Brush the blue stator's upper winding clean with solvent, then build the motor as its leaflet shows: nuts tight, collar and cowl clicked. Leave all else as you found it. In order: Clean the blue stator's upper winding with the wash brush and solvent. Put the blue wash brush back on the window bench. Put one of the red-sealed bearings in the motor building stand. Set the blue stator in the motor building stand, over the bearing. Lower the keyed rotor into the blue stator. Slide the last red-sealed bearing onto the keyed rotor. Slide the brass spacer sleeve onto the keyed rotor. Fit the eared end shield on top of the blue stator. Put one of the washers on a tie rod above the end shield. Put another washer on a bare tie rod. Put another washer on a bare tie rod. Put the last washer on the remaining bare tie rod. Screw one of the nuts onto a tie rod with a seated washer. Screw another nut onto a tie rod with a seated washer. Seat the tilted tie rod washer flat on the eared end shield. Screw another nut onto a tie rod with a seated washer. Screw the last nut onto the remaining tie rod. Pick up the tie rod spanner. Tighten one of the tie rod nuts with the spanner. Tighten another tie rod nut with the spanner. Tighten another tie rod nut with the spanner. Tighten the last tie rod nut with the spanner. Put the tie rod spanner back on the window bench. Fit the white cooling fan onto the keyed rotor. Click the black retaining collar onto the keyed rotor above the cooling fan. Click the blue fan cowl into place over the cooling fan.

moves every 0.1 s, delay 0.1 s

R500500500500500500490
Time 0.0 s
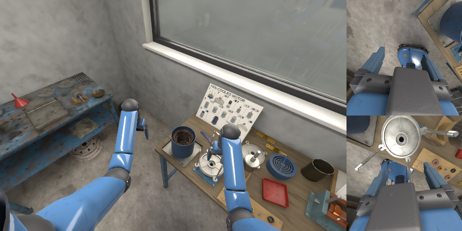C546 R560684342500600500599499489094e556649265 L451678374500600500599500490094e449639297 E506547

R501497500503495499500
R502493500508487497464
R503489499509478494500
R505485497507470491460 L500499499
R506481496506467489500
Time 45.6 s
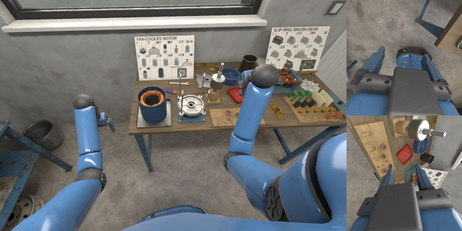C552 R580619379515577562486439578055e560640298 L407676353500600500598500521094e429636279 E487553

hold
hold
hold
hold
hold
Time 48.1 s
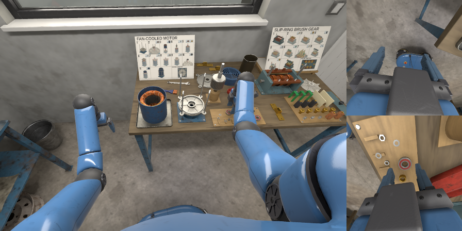C553 R589679395500600500496500600055e568621318 L407676353500600500598500521094e429636279 E487553

R498514501
R498516501
R499515501
R499511500
R500507500500499500500
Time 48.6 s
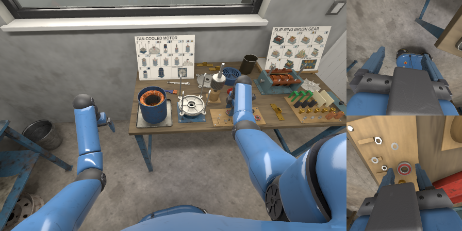C553 R589686395500600500496500600055e568621318 L407676353500600500598500521094e429636279 E487553

R500503500
hold
hold
R500500500500500500460
R500500500500500500460
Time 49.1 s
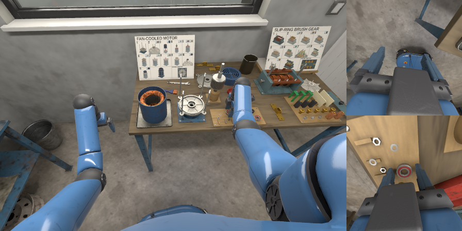C553 R589688396500600500495500600055e568620319 L407676353500600500598500521094e429636279 E487553

R500499500500500500460
R500499499500500500460
R500500499500500500490
R500500500500500500490
R500500500500500500490
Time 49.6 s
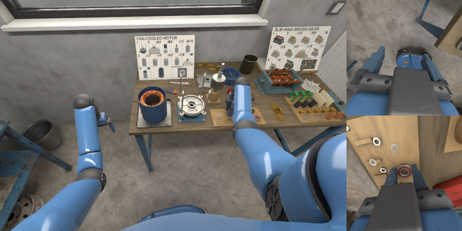C553 R589688395500600500495500600039e568620319 L407676353500600500598500521094e429636279 E487553

hold
hold
hold
hold
hold
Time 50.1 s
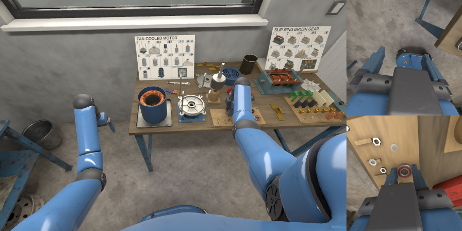C553 R589688396500600500495500600039e568620319 L407676353500600500598500521094e429636279 E487553

R500489500
R498478501
R490467504
R480459508499500500500
R468458510
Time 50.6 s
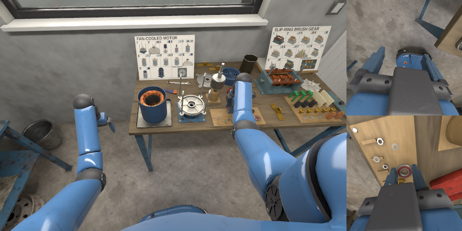C553 R587680396500600500495500600039e567621319 L407676353500600500598500521094e429636279 E487553

R460461511500501500500
R454465509501501500500
R451467507502500500500
R448474505
R446481503501500500500
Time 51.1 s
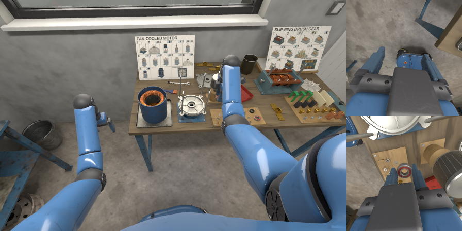C553 R565659402501600502496498600039e557618323 L407676353500600500598500521094e429636279 E487553

R444492499
R444504497500500501500
R450518496498500501500
R460527496
R476527497499500500500
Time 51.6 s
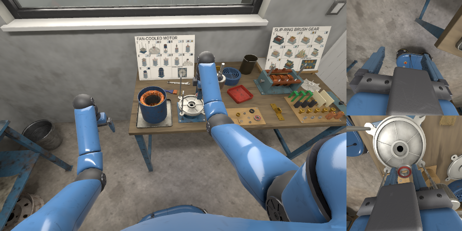C553 R535658402500600501496499600039e543617323 L407676353500600500598500521094e429636279 E487553

R490522498499500500500
R498512499
hold
hold
hold
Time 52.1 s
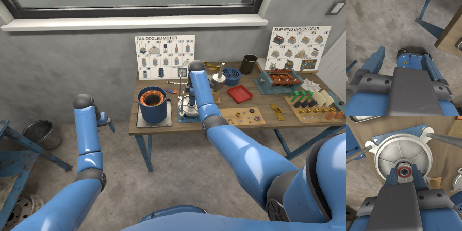C553 R528668401501600500496500600039e539618322 L407676353500600500598500521094e429636279 E487553

hold
hold
R501499500
hold
hold
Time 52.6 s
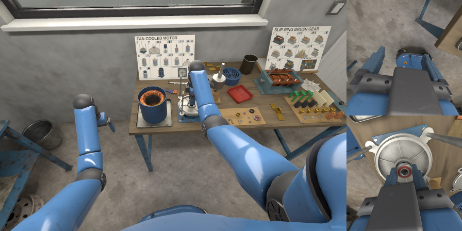C553 R528668401501600500496500600039e539618322 L407676353500600500598500521094e429636279 E487553

hold
R500499499
R500500499
R500501498
R500502498500500501500
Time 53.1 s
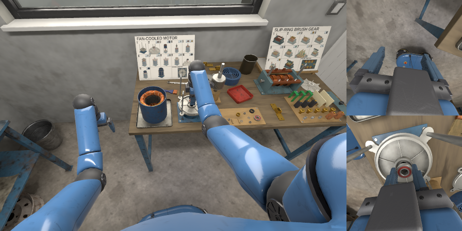C553 R529668401501600500496500600039e540618322 L407676353500600500598500521094e429636279 E487553

R500502499
R501503499
R501504499
R500505500
R500505500
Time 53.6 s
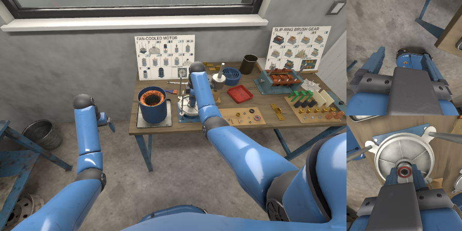C553 R529669400500600500496500600039e540619321 L407676353500600500598500521094e429636279 E487553

R500504500
R500503499500500500511
hold
hold
hold
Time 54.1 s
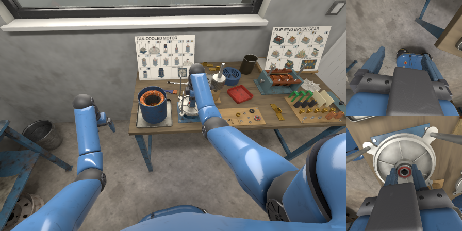C553 R529671400500600500496500600039e540619321 L407676353500600500598500521094e429636279 E487553

hold
hold
R500500500
hold
hold
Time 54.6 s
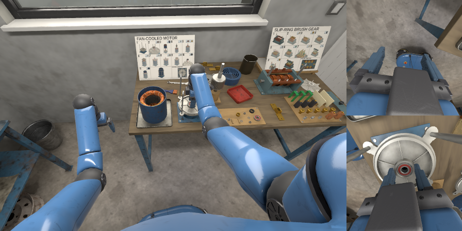C553 R529671400500600500496500600050e540619321 L407676353500600500598500521094e429636279 E487553

R500491500
R499481500500501500500
R495472499497508499500
R490467500494516499503
R483468502497525500500
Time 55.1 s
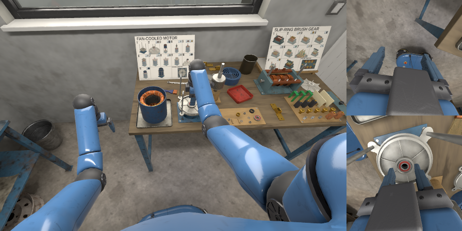C553 R528664400500600498501502600050e539617323 L407676353500600500598500521094e429636279 E487553

R477473502501532500506
R472477501504534501500
R469479500507533502500
R463482496508533504500
R456484492508532506504
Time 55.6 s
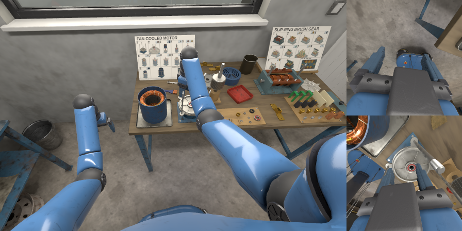C553 R515650401498600502555499584056e533613325 L407676353500600500598500521094e429636279 E487553

R452485488507530507500
R451486484505528506500
R454488482501525505500
R460489482498523504500
R470491486496518503500
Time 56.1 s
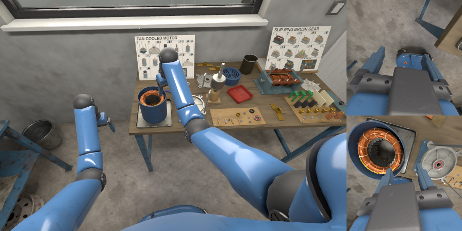C553 R489642394493598516591500542060e522617318 L407676353500600500598500521094e429636279 E487553

R480494490496512501500
R491497495497507500500
hold
hold
hold
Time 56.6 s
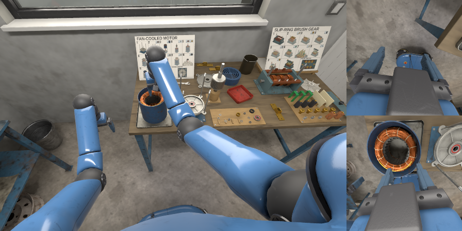C553 R480639390494599512598503521060e516614318 L407676353500600500598500521094e429636279 E487553

B501496502
B505484509
B511469518
B515459524
B516456525
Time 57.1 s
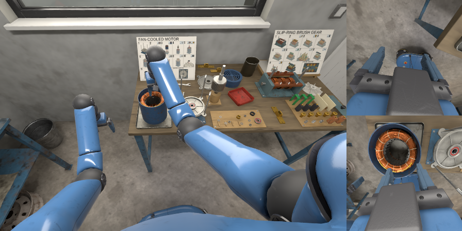C552 R480639390495599513598502522060e518615319 L408676354501600500598499522094e431636280 E487553

R503501502 B515460522
B511471516
B505487508
hold
hold
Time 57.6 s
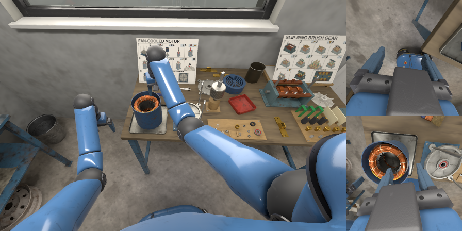C553 R479639389494599512598504522060e514614316 L406676352499600499598501521094e427636277 E487553

hold
hold
R504501502500500501500
hold
hold
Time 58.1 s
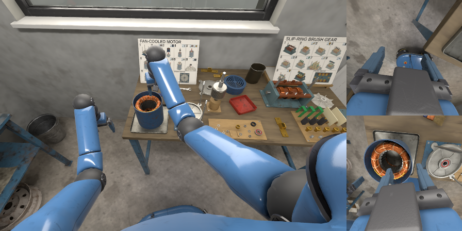C553 R479639390494599513598503522060e516615317 L407676353500600500598500521094e429636279 E487553

R498499499
hold
R500500500 L501499501
R500507503 L506494506501500500500
R499514506 L512487513502500501492
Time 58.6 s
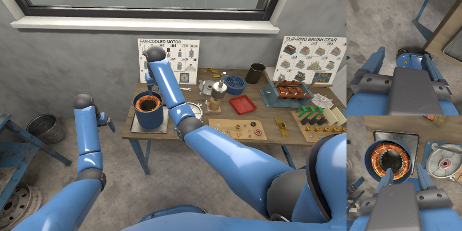C552 R480639390494599513598503522060e516615318 L407676353500600500598500522094e430636279 E487553

R501514502496500498500 L519478522504500501500
R503510495492500496500 L525470530506500501483
R503509494492500496500 L528464533507500501500
R503511496493500497500 L529461533508500501480
R502507498496500498500 L532460532508500500500
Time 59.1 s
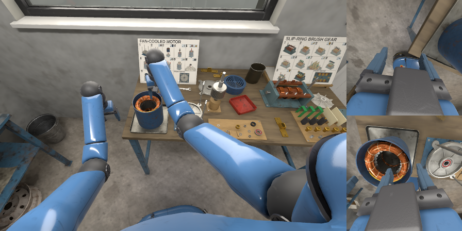C553 R480646390498600504598501522060e515612319 L418662366498600509598500522077e433630287 E487553

L536462530507500500492
L543471525504500499500
R500500499 L548481520500500498500
L546491513494500498500
L539499507488500499500
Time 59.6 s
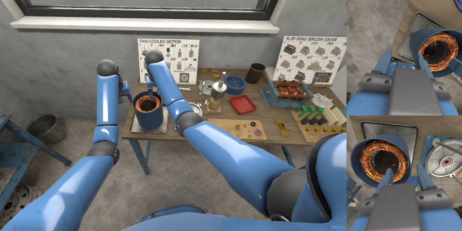C553 R480648389500600500598500522060e515610320 L440645381499599517598497522061e442620298 E487553

L523506503488500500500
L509509500492500500500
L501507498496500499500
hold
L499500499
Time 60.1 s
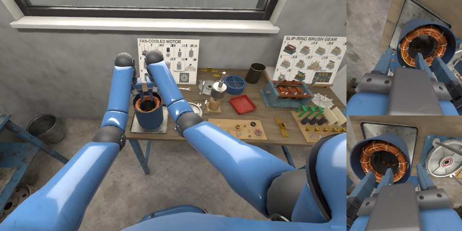C553 R480648389500600500598500522060e515611320 L451648383500600500598500522061e448610305 E487553

hold
hold
hold
hold
R500500500 L501499500
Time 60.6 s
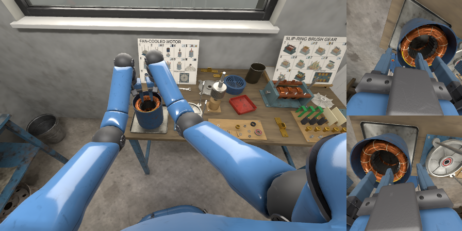C553 R480648389500600500598500522060e515611320 L451648383500600500598500522061e447610305 E487553

hold
hold
hold
R500509501 L499510500
R499520502 L498521501
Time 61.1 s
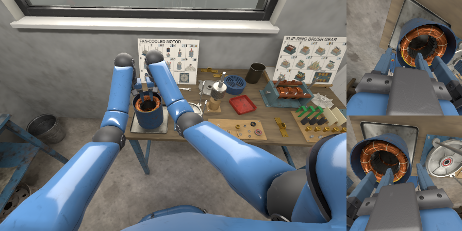C553 R480648389500600500598500522060e515611320 L451648383500600500598500522061e448610305 E487553

R499525502 L498525501499500501500
R499524501 L499524501
R500523500 L500523500
R500521500 L500522500
R500518499 L500519500
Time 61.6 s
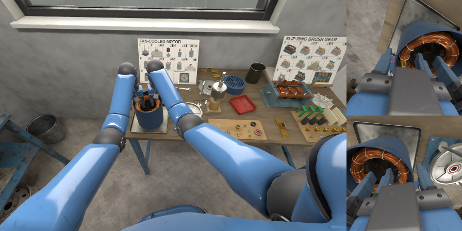C553 R480660390500600500598500522060e516612319 L450660383499600499598501522061e448612304 E487553

R500515499 L500515499
R500511500 L500511499
R500507500 L500507500
hold
L500500500
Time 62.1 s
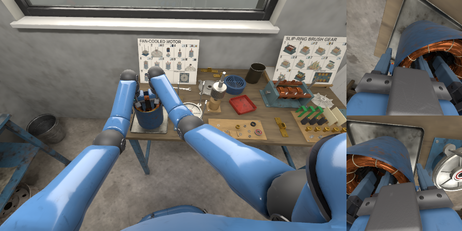C553 R480668390500600500598500522060e516613318 L450668383499600499598501522061e448613304 E487553

R500499500500500500460 L500499500501500500460
R500499500500500500460 L500500499500500500460
R500499500500500500460 L500500499500500500460
L500499500
hold
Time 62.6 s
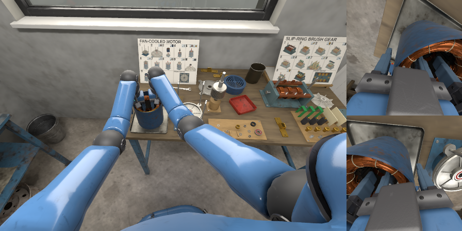C553 R480668390500600500598500522060e516613319 L450668383499600500598501522061e447613303 E487553

R500500500500500500460 L500499500500500500460
R500500500500500500490 L501499500500500500490
R500500500500501500490 L501500500500500501490
R500500500500501499490 L500500500500500501490
hold
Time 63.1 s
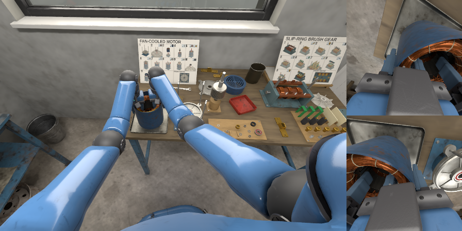C553 R480668390499600500597501523041e516613319 L450668383500600500598500522041e447613303 E487553

hold
hold
hold
hold
R500497500 L501497500
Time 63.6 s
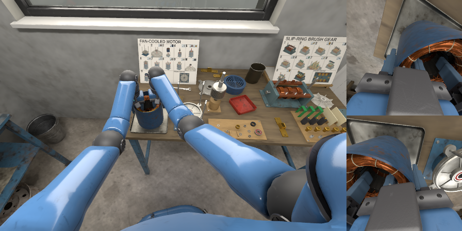C553 R480668390499600500597501523041e516613319 L450668383500600500598500522041e447613303 E487553

R500494500 L501494500
R500489500 L501488500
R500483500 L501482500
R500474500 L501474500
R500465500 L501465499500500501500
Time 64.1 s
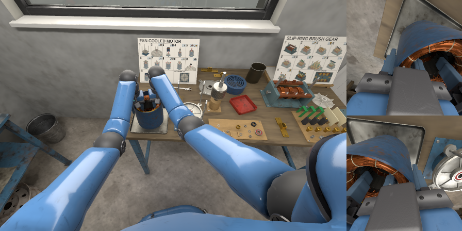C553 R481668388500600498597501523041e517614317 L451668381500600500598500521041e448614301 E487553

R500457499 L501457498
R500447496 L502446495
R500450495 L502448494
R500458496 L502458494
R500469496 L502469495
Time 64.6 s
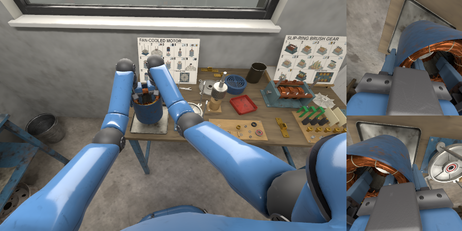C553 R480653389499600498597501523041e516610318 L451654382500600499598500521041e448611303 E487553

R500473497 L502472496
R500475497 L502474496
R500477496 L502477495
R501480495503501499500 L503479494
hold
